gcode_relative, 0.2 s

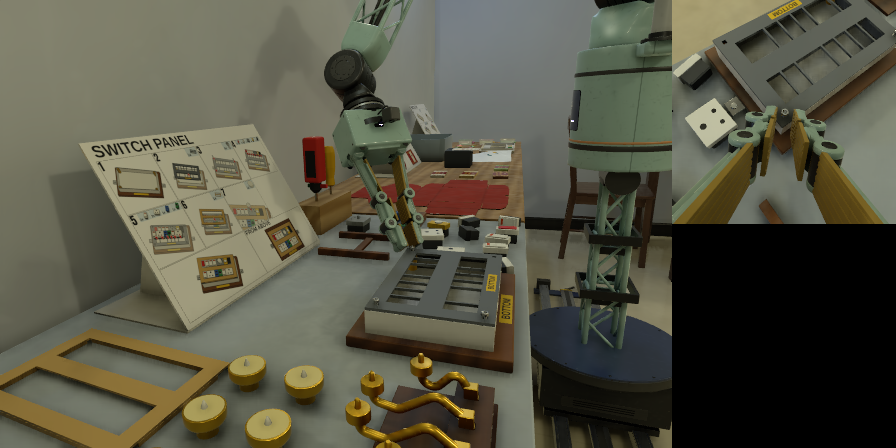R 461 864 73, -42 41 -81, 70 72 0, 19. Base. Camera 280 1595 304, 38 -89 -26, -92 -38 -5

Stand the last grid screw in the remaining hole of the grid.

G91 G1 X0.0 Y-0.5 Z6.8
